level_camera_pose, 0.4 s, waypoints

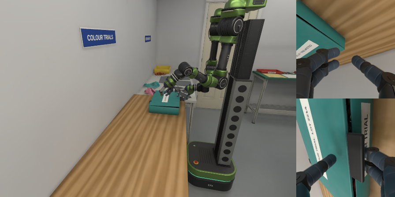R 295 540 1327, -68 72 14, 70 70 -15, 30, tips 0 -24 146, 12 23 147, -12 23 147. L 113 393 1033, -29 85 44, -84 0 -54, 19, tips 0 19 146, 12 -18 147, -12 -18 147. Base. Camera 1494, 0 38 92, 100 0 0
R574635582432572514570570485030t500500500i500500500m500500500 L528598508471585544416500446019t500500500i500500500m500500500 B500500500

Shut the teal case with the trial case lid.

R574638582431571515570570485029i500498499m500498500 Lt500501500i500500499m500500499
